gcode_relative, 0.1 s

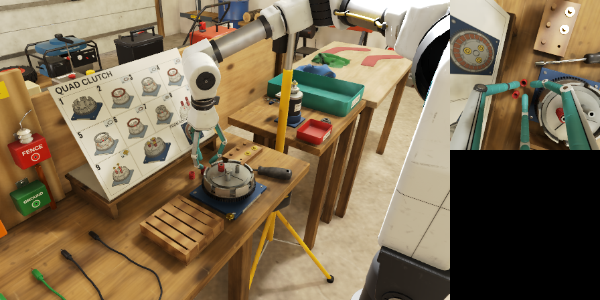R 558 -200 40, 11 -11 -99, -94 30 -14, 27, tips 0 -20 199, 17 10 200, -17 10 199. Base. Camera 59 414 591, 48 -69 -54, -82 -57 0

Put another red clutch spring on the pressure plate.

G91 G1 X0.0 Y0.0 Z0.0 A0.0 B0.0 C0.0 S26.7
